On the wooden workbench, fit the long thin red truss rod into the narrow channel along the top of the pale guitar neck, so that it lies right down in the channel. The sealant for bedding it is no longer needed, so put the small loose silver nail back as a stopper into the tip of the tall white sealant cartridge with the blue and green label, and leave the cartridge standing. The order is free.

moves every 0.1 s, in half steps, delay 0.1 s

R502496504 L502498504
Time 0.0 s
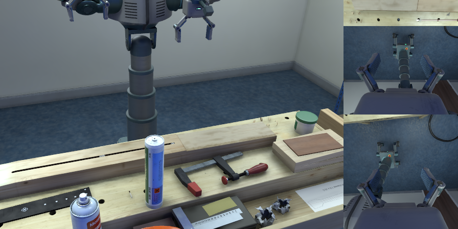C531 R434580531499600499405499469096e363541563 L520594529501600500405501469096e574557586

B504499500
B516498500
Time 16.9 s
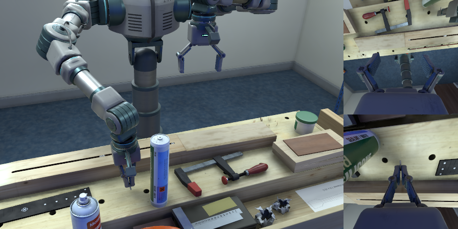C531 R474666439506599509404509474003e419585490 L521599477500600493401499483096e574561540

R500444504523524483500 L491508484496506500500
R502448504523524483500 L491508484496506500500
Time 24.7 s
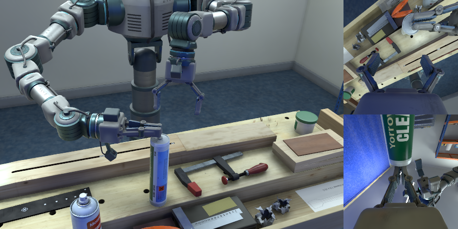C531 R493619431600500492508500600003e391604498 L506615448494597475402500521096e553571530

hold
hold
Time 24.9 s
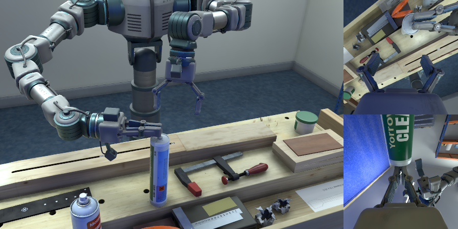C531 R493619431600500492508500600003e391604498 L506615448494597475402500521096e554571530

hold
R502498504
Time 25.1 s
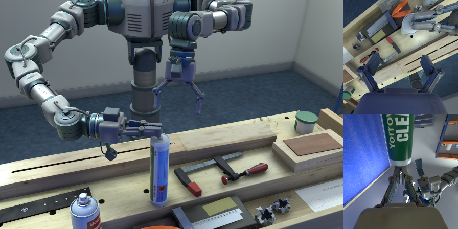C531 R493619430600500492508500600003e391604498 L506615448494597475402500521096e554571530

R502502504502500499518
hold
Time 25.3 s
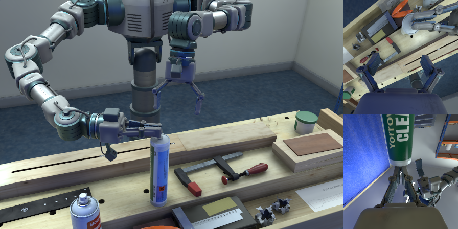C531 R493619430600500492508500600008e392604498 L506615448494597475402500521096e554571530

R500500504
hold
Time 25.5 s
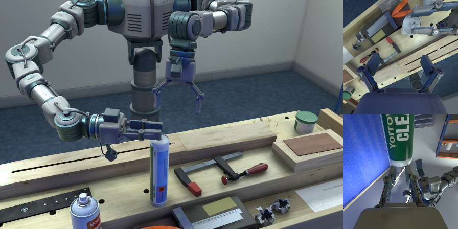C531 R493620431600500492508499600024e392604498 L506615448494597475402500521096e554571530

R502498504
hold
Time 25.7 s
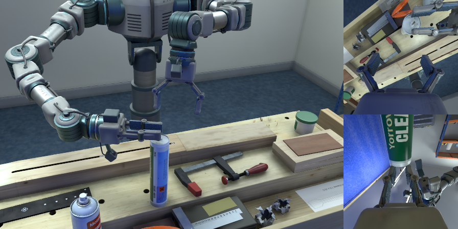C531 R493620431600500492508499600024e392604498 L506615448494597475402500521096e554571530

hold
hold
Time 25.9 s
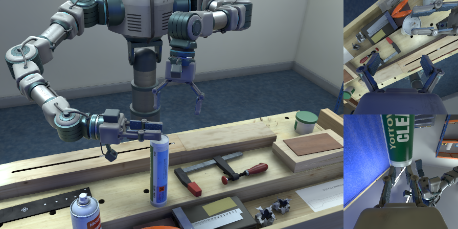C531 R493620431600500492508499600024e392604498 L506615448494597475402500521096e553571530

hold
R476490506499500503500 L506492513502498499500
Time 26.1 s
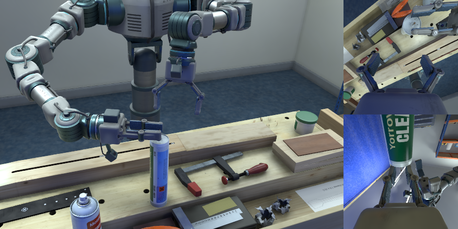C531 R493620431600500492508499600024e392605498 L506615448494597475402500521096e553571530

R449486509499498507500 L512486523504494500500
R441492524497496519500 L516480532504490500500
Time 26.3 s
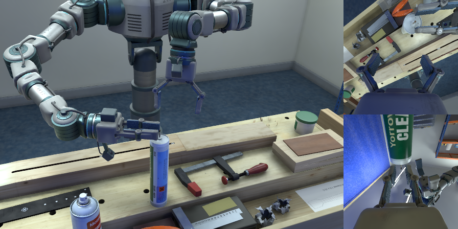C531 R488619431600502492508500600024e387603500 L507614450495597476402500519096e555570530

R445506540496494530506 L517478538504486500500
R455514546494492536500e458448514 L520478541506486499500
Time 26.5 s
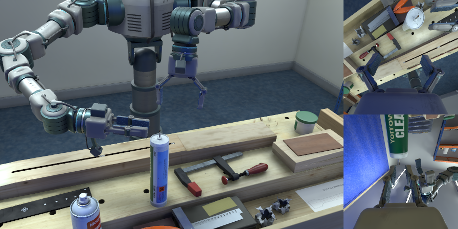C531 R482620435599513494506502600024e381598502 L508612454496597477401499513096e558569531

R463518549494490536500e466446513 L522478540509486500500
R467520550497490537500 L523478538509486500500
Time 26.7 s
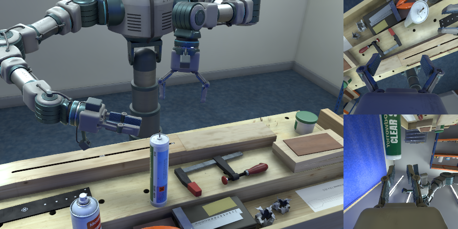C531 R477622440597525497502505600030e376592504 L511609458498598480400499508096e562567533

R469522549497490537500 L522480539507488501500
R472522550495490537500 L522478539507488501500
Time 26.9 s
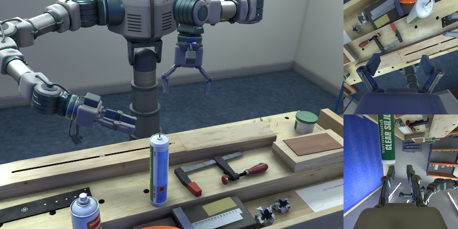C531 R474625445593538499498506600030e373587506 L513607462498598482400499503096e565566534

R472522550495490537500 L520478541509486500500
R472522550497492537500 L522478540509486500500
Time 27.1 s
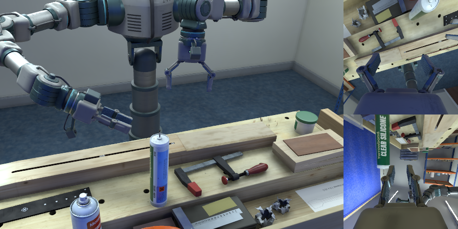C531 R470627450587550501494508600030e371582507 L515605466499599485400498498096e567565536

R472524550497492537500 L522478539508488499500
R471522548495490537500 L522478539508488499500
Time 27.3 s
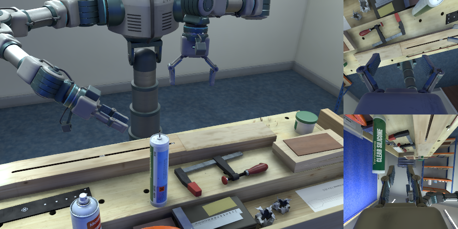C531 R467630455579561502491509599030e369578509 L517603470500599487400499493096e570563537

R471522548497490537500 L520478539507486501500
R474524549497490537500e503462503 L520478539507486501500
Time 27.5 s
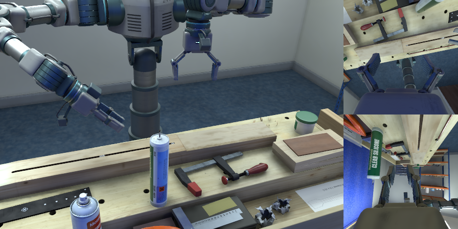C531 R463633459570571503486509599030e368575510 L519601474500599490401499488096e572562539

R474524549497490537500 L522478539508486499500
R474522549497492537500e504480500 L520478539509488500500
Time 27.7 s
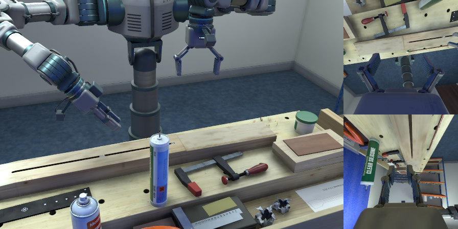C531 R460636464560580504482508598030e368570511 L521599478501600492402500483096e575561541

R472526550495492537500e505492498 L520480539507488501500
R471528548495490537500e507500495 L520478539507486501500
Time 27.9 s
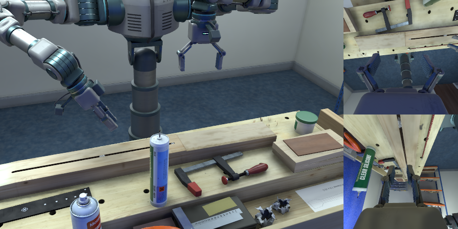C531 R457639469549587504478508597030e367569511 L523597482501600495402500478096e577560542

R472528545497490537500e509500491 L521478537508486499500
R472530545497492537500e513496490 L516484530506490499500
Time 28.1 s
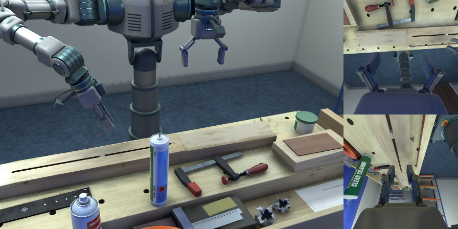C531 R454643474536593504474506596030e368570511 L525595486501600498404500473096e579559544

R472534545497492537500e516502486 L512488523504494500500
R472546541497492537500 L508492514504496500500
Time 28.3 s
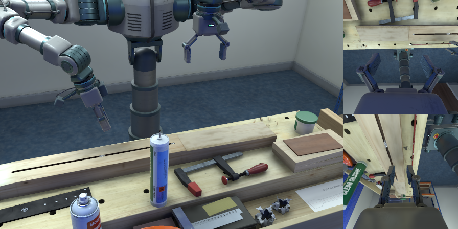C531 R450647479523597503471504596030e369570510 L527594488501600499404501471096e581559545

R474554536496492535500e528514474 L504494509
R481550526497494528500e523522477
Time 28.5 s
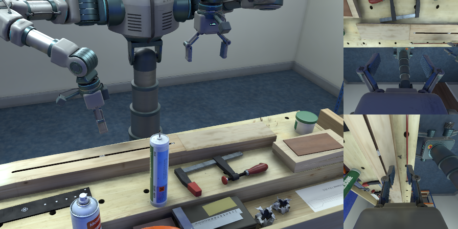C531 R447653482510599502468502595030e372571508 L527594489501600500405501470096e581558546

R487538519497496519500
R492522512499496512500
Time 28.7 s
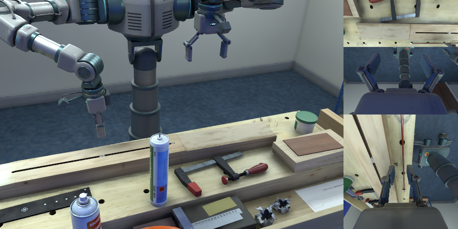C531 R446657484503600501466500594030e373573506 L527594489501600500405501470096e581558546

R497508508499498507500
R500500504
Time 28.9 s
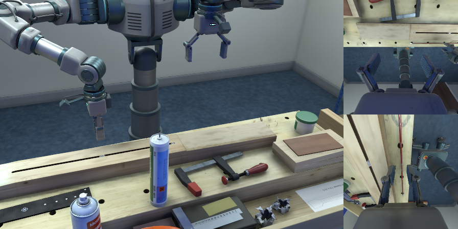C531 R445659484500600500465500594030e375573505 L527594489501600500405501470096e581558546

hold
hold
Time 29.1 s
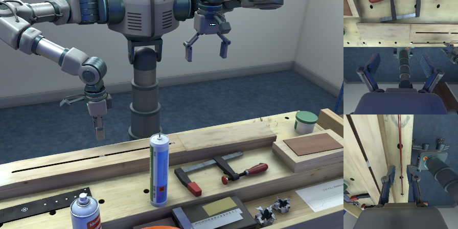C531 R445659484500600500465500594030e375573505 L527594489501600500405501470096e581558546

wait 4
R502512504500500500490
R502528505
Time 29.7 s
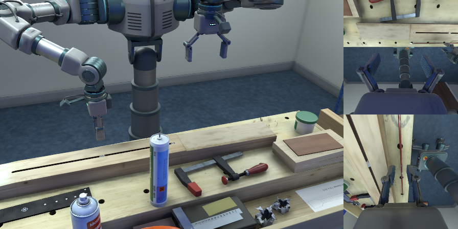C531 R445659484500600500465500594030e375574505 L527594489501600500405501470096e581558545

R502544504
R502550504
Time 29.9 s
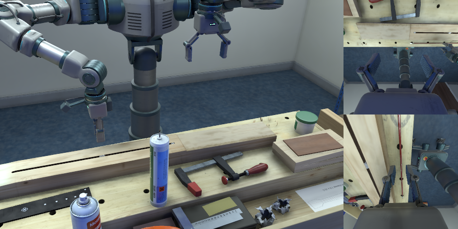C531 R445663485500600501465500594020e376576504 L527594489501600500405501470096e581558545

R502546504e506540493 Le495502498
R502534504
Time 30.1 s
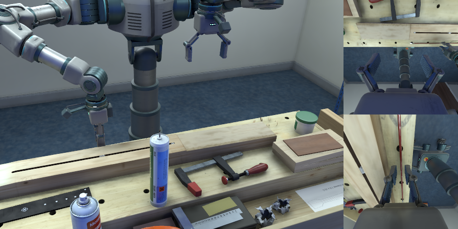C531 R445669485500600501465499594020e377580503 L527594489501600500405501470096e581558546

R502520504 L502496504
R503508501
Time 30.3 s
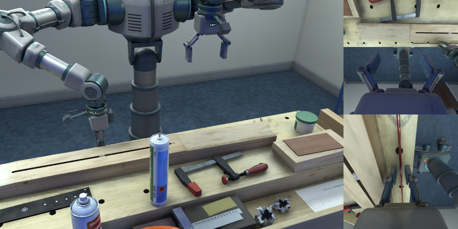C531 R445673485500600501465499594020e377582503 L527594489501600501405501470096e581558546

hold
hold
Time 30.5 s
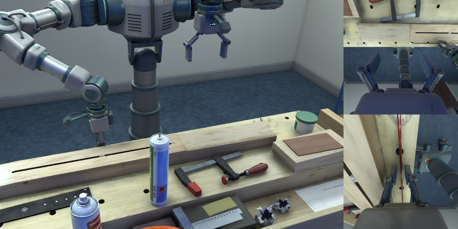C531 R446674485500600501465500594020e377582503 L527594489501600500405501470096e581558546

hold
R499496503500500500480
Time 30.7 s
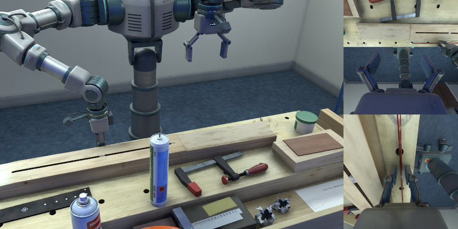C531 R446674485500600500465500594020e377582503 L527594489501600500405501470096e581558546

hold
hold
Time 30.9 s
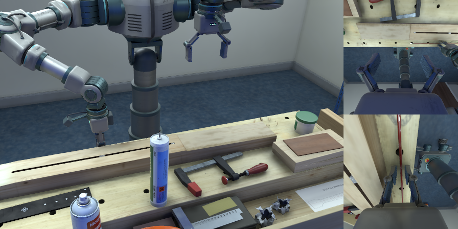C531 R445674485500600501465500594011e377582503 L527594489501600500405501470096e581558546

hold
hold
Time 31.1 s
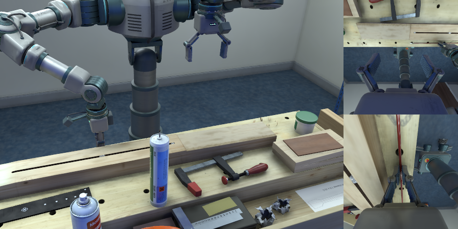C531 R445674485500600501465500594006e377582503 L527594489501600500405501470096e581558546

hold
R502484504
R502462504
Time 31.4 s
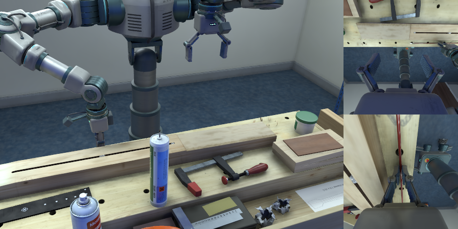C531 R445674485500600501465499594006e377582503 L527594489501600500405501470096e581558546

R504438498
R503420492
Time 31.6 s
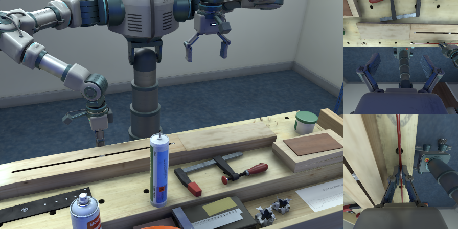C531 R445669485500600500465500594006e375579504 L527594489501600501405501470096e581558546

R506428473
R510458443500502500500
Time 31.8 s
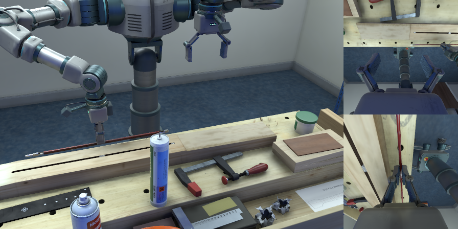C531 R446661483501600500465500594006e374576505 L527594489501600500405501470096e581558546

R511486427e534494478
R509500432e534498478 Le497502497
